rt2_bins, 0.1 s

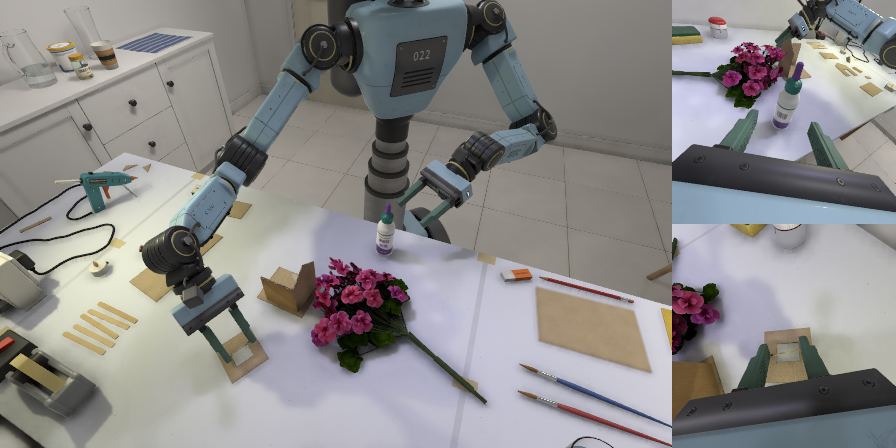R 525 -583 35, 60 27 -75, 40 -92 -1, 41. L 388 -149 99, 16 -88 -44, -98 -18 1, 70. Camera 857 -498 616, -67 23 -70, 35 93 -3

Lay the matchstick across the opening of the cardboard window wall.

0 129 128 128 128 128 129 168 128 128 128 128 128 128 93
